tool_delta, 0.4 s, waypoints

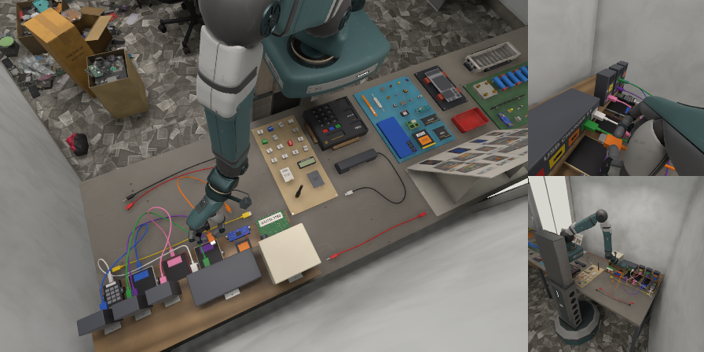R -122 749 119, 16 87 -46, -91 -5 -41, 4, tips 17 33 107, 19 59 108, 6 45 63. Base. Camera 1690, 3 93 38, 100 -3 0

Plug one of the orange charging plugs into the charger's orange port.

R517501540502499493496t502522486i504478484m500500500
